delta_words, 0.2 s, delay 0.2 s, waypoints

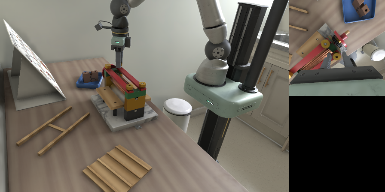R -81 338 843, 0 100 0, 6 0 100, 36. Base. Camera 506, 4 50 86, 100 -8 0

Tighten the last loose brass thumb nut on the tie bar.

R right 1 down 1 ccw 6 B500501500
